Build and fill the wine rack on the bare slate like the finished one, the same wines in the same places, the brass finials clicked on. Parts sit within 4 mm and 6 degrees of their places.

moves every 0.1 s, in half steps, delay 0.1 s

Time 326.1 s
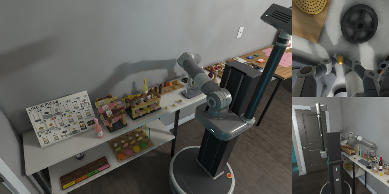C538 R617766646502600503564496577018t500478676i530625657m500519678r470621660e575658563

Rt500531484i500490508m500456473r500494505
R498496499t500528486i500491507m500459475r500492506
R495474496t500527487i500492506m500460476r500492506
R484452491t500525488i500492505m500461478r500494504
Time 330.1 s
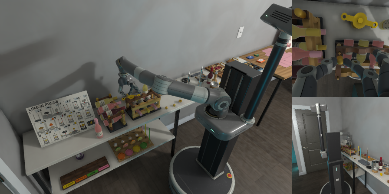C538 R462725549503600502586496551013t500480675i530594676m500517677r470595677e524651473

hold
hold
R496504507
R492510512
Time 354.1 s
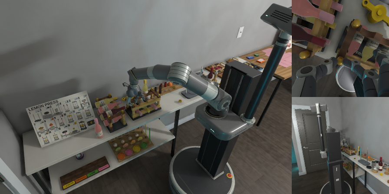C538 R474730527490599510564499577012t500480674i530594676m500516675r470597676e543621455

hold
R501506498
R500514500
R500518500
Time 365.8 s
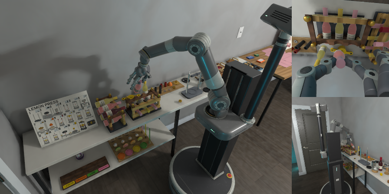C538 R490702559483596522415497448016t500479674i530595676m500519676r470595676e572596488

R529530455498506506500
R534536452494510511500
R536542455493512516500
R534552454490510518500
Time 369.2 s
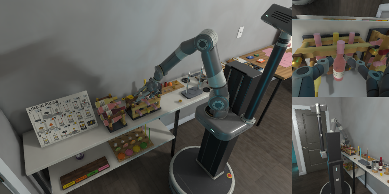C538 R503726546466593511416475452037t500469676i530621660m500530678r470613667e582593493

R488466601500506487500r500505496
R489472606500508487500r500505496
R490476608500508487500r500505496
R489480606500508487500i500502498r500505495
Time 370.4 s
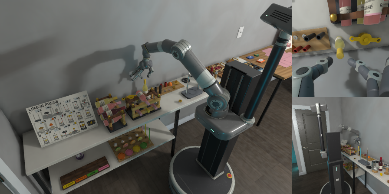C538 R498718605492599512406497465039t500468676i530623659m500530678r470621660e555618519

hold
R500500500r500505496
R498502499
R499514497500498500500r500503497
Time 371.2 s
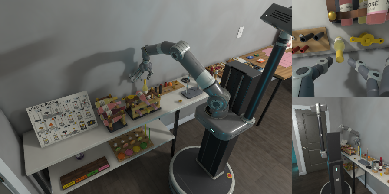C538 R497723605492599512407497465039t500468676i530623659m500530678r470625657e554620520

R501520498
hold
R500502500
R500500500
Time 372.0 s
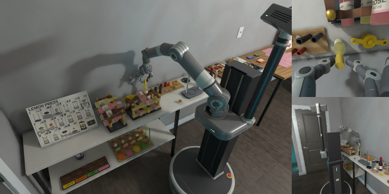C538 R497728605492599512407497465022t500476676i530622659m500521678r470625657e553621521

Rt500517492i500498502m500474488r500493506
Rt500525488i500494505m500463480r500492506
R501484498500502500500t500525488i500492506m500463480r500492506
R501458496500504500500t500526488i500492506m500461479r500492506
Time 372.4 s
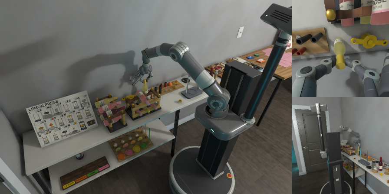C538 R497728605492599512406497465017t500479675i530617664m500519677r470617663e553621521

R502440492498512499500i500494504m500461478r500492505
R507434485494526498500r500492505
R509438480492534498500r500492505
R508440475494536500500i500503498r500492505e499484472
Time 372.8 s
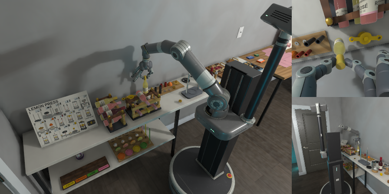C538 R498716603494599510402496478017t500479675i530605672m500519677r470608669e555618518

R508440475494536500500r500492504
R508440475492536499500r500492504
R509440480492538499500i500503498r500493503
R511440478492538499500
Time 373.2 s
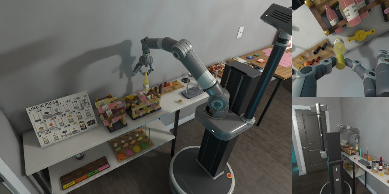C538 R500703597496600507400496506017t500479675i530605672m500519677r470598674e555614512

R509440478492536499500
R508440475491536501500
R509442478493536502500
R511440478493536502500
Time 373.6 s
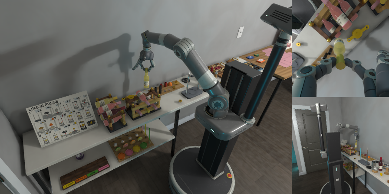C538 R502691592496600502406496535017t500479675i530605672m500519677r470595676e557611509

R510440476493536502500
R509440478493536502500
R509442478492536504500
R509444478494536504500
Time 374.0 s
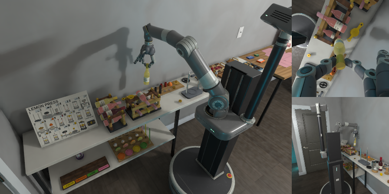C538 R504678587495600499420496560017t500479675i530605672m500519677r470595676e561607505

R509448478494536504500
R509454478494536504500
R508464482494534504500
R506470483494534506500
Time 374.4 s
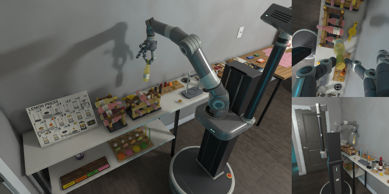C538 R506666582490599497443496582017t500479675i530605672m500519677r470595676e565602500

R505476485496536507500
R505484485496536505500
R504490487496536507500
R504496489498536508500
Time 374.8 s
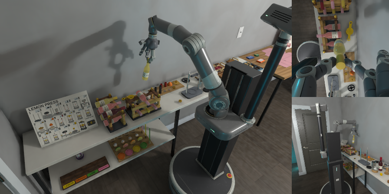C538 R507663579484599498468497595017t500479675i530605672m500519677r470595676e569599496

R503502490498536508500e507490471
R501506490498536506500e505492470
R499512489500536506500e511492472
R501516492499536508500
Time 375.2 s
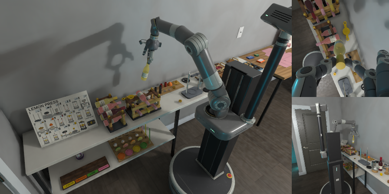C538 R506665577479598502496497600017t500479675i530605672m500519677r470595676e570597490

R502520492499536508500
R500524494502536507500
R498526493502536507500
R498524493502536507500
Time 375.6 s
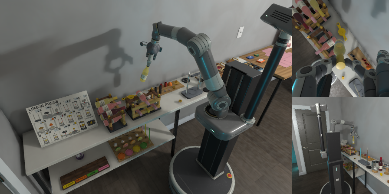C538 R506670576476597508520497598017t500479675i530605672m500519677r470595676e572596485

R500524494502536507500
R500526494504536508500
R498526493504536508500
R498524493504536506500
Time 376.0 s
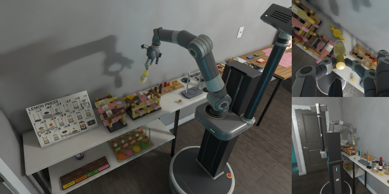C538 R506676575474595517547497588017t500479675i530605672m500519677r470595676e572596479

R498524493504536506500
R498526493506536506500e472516455
R498526493506536506500e465522451
R496526492507536504500e465528453
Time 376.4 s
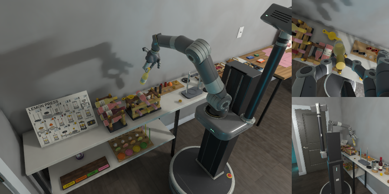C538 R506682574476593527570497571017t500479675i530605672m500519677r470595676e568598470

R498530493505534504500
R499534496505530504500
R499536496505522504500
R499534497504510501500
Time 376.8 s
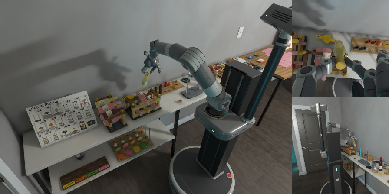C538 R505689573482592535585497552017t500479675i530605672m500519677r470595676e560605461

R501526498
R502510501
R502500501502500501500
hold
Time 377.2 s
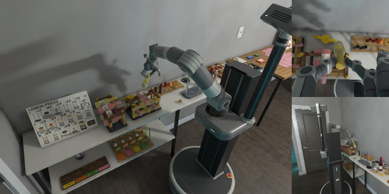C538 R505694572482591536587497550017t500479675i530605672m500519677r470595676e557607460

hold
R500516500
R500536500
R502546494502500501500
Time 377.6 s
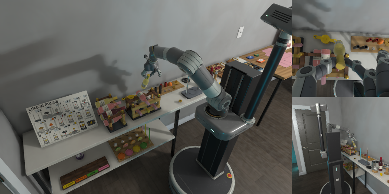C538 R505697573482591537587497550017t500479675i530605672m500519677r470595676e556608460

R509544486
R521532469
R528522454
R530522447
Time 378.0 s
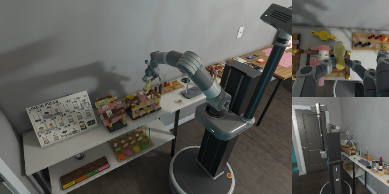C538 R508706568482591537587497550017t500479675i530605672m500519677r470595676e556609458

R531530445
R528540446
R527550448
R526560454
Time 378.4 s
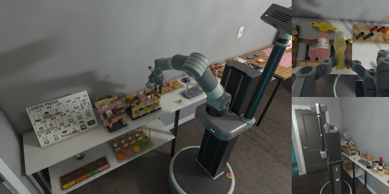C538 R514713556482591538587497550017t500479675i530605672m500519677r470595676e562607450

R521564461
R519564468
R514562475
R510552482
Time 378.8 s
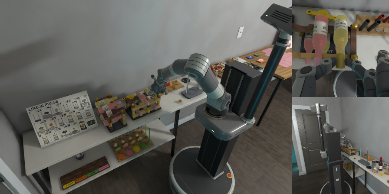C538 R519729547482591538587497550016t500479675i530605672m500519676r470595676e562607449

R508540490
R504530493
R503520497
R503510499
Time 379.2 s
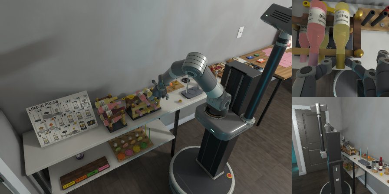C538 R520736546482591538587497550016t500479675i530605672m500519676r470595676e560607452

hold
hold
R497500501
R497502503t500520491i500502499m500469485
Rt500507497i500501500m500489496
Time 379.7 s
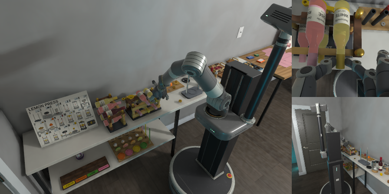C538 R520737546482591538587497550016t500479675i530605672m500519676r470595676e560607453

Rt500499500m500501500
Rt500498500m500502500
Rt500497500m500502500
Rt500497500m500502500
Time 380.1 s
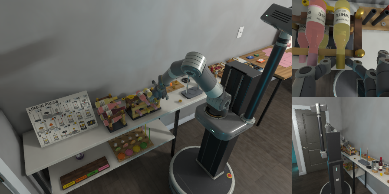C538 R520737546482591538587497550022t500476675i530605672m500522677r470595676e560607453

Rt500497500i500502499m500502500r500502499
Ri500505497m500502500r500507497
R500494500t500498501i500508494m500503501r500515492
R502474501t500498501i500507495r500517490
R504458501t500498501i500513490m500502501r500516490
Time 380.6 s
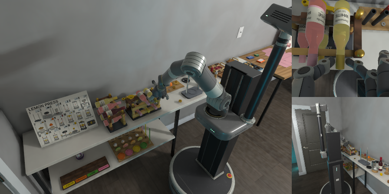C538 R520737546482591537587497550027t500474675i530608670m500524677r470602672e560607453

R503468499t500498500i500511491m500502500r500512492e503510465
Ri500507494r500509493e485526463
R497500501t500499500i500505496m500501500r500507494e477532467
Ri500506495r500505496e476534469
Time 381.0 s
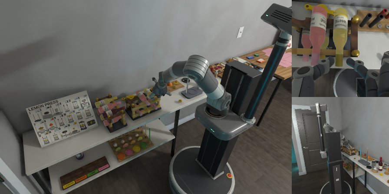C538 R520731546482591537587497550032t500471676i530615665m500527678r470620660e559611444

R502500501e476536469
Ri500505496e476538469
Ri500505496e476542469
Ri500505496e476544469
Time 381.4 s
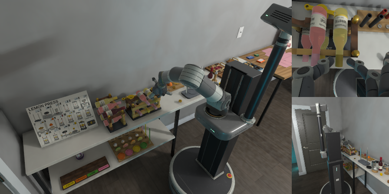C538 R520731546482591537587497550032t500471676i530619662m500527678r470625657e555617439

Ri500503497e476546471
Re477548474
Re477550474
Re478552478
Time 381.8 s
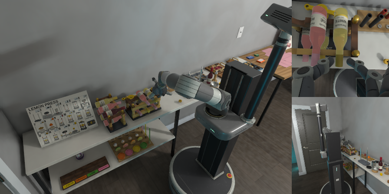C538 R520731546482591537587497550033t500471676i530624658m500527678r470624657e550627432

Re478554478
Re478558478
Re479558481
Re480558485
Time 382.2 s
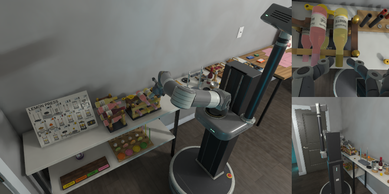C538 R520730546482591537587497550033t500471676i530624657m500527678r470624657e545639426

Re481560487
Re482560490
Re484560493
Re484564493
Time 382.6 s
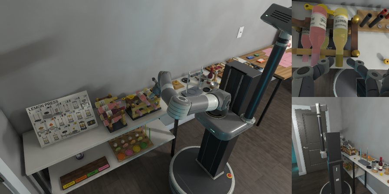C538 R520731546482591537587497550033t500471676i530624657m500527678r470624657e541652423

Re485564495
Re486562498
Re487562500
Re489562503
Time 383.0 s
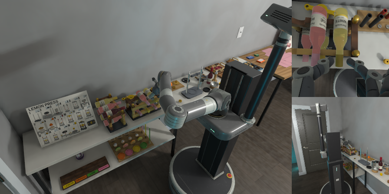C538 R520730546482591538587496550033t500471676i530624657m500527678r470624657e537670421

R511492506498500499500t500496500m500504500e487536515
R541470517495494496500e483468532
R569452527489490494500m500503500e481408553
R584446534487488494500e483388564
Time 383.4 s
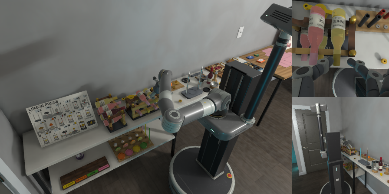C538 R524728548483592536586496551038t500469676i530624657m500530678r470624657e535672424

R586448534490488492500
R586450534490488491500
R588450533490488491500
R588450535490488491500
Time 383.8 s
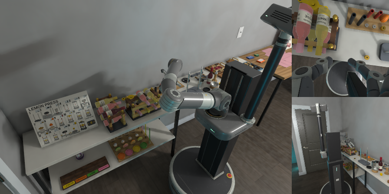C538 R545715555485596526580496560040t500467676i530624657m500531678r470624657e534641444

R586450534490488491500
R586452534489488490500e525420578
R588450535490488491500e530430577
R587450537491488489500
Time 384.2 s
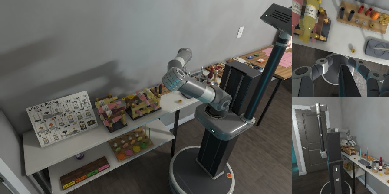C538 R562705562488598518574497567040t500467676i530624657m500531678r470624657e539627457

R586450534491488489500
R584452534491486489500
R585454536491486489500
R585458542491488489500
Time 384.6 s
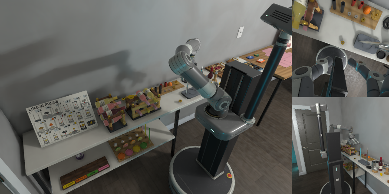C538 R582694569494599510567497575040t500467676i530624657m500531678r470624657e548612472

R585466549492488487500e542466572
R583474554494486487500e540476578
R579482560494486487500e540482583
R576492565494486487500e535492585
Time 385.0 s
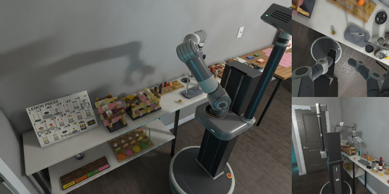C538 R603686581502600502557497582040t500467676i530624657m500531678r470624657e562603493

R570502569494486487500e528504587
R563510571494488487500e520516588
R560516574495488488500e513526588
R557522577497488489500e511536590
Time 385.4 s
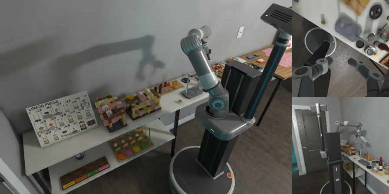C538 R619687596511599496548498588040t500467676i530624657m500531678r470624657e568605513

R556528581498488487500
R557530584496488486500
R557530584495486488500
R557530584497486489500
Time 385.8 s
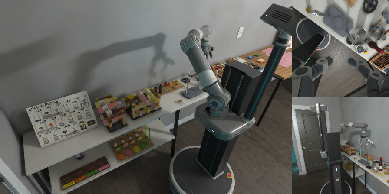C538 R632692614521598493539498592040t500467676i530624657m500531678r470624657e573615534

R556530581500486487500
R556530581500486487500
R555530583498486487500e533564572
R557532584498488487500e537568569
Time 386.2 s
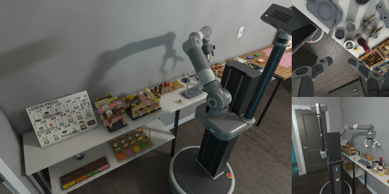C538 R644697629529595493531498595040t500467676i530624657m500531678r470624657e579624547

R555534583500488487500e545568563
R556536581500486487500
R552542578500486487500
R539554561501490490500
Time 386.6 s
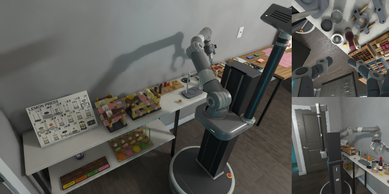C538 R657704647539592494521498598040t500467676i530624657m500531678r470624657e590639562

R523566539502492494500
R508558520501496496500
R499544508
R497526503
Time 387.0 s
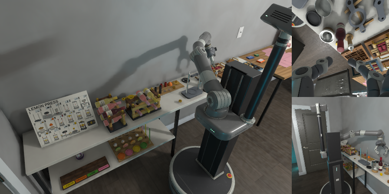C538 R664716657544590495516498599040t500467676i530624657m500531678r470624657e598652569

hold
hold
hold
R496514499502498501500
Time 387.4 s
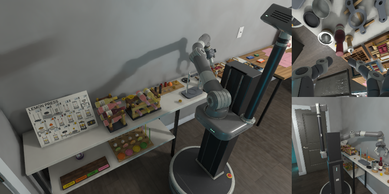C538 R664718657544590495516497599040t500467676i530624657m500531678r470624657e597652569

R494530498
R496536499
R497536501
R500530500
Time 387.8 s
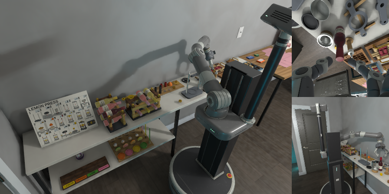C538 R663725657544590496515497599040t500467676i530624657m500531678r470624657e595654569

R500520500
R500508500
hold
hold
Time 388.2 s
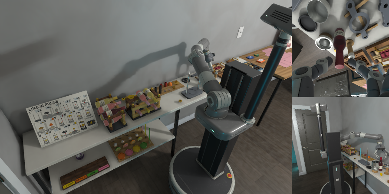C538 R663728657544590496515497599040t500467676i530624657m500531678r470624657e595655569

Rt500504500m500496500
Rt500512500m500488500
Rm500488500
Rt500503499m500495498
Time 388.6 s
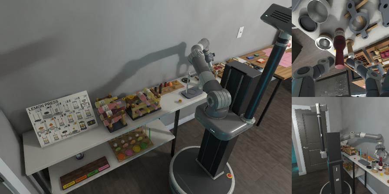C538 R663728657544590497515497599027t500474676i530624657m500524678r470624657e595655569

Rt500512495i500495504m500481492r500496504
Rt500521491i500493506m500468485r500493506
R500496500t500530486i500492506m500459477r500493506
R500472500t500530485i500492506m500459476r500492506
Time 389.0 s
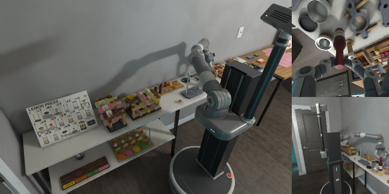C538 R663728657544590496515497599017t500477675i530618662m500517676r470619662e595655569

R498444499t500531485i500492506m500458476r500492506
R493420496i500492505r500492506
R485410489499502502500t500530486i500492505r500492505
R464412480501506504500t500529486i500492505m500459476r500493504e483458480
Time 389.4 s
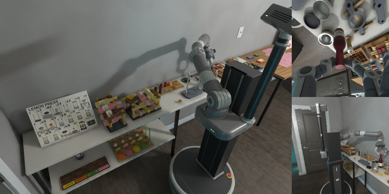C538 R662716657543590497515496599016t500478675i530609668m500518676r470611668e595650568

R445426467502508507500i500492505m500459477r500495503e464456474
R423448458501510511500t500528487i500492504m500460478r500494503
R411468450500512513500i500493504r500494503
R408478447501514511500i500494503
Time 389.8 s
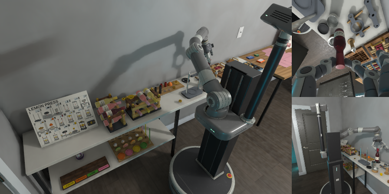C538 R648702649537593496522496598016t500478675i530600674m500518676r470602673e588640561

R404482446503514511500t500527487m500461478r500495502
R402484447502512513500
R404484446502512513500m500461479r500496502e448468447
R406484446503514511500
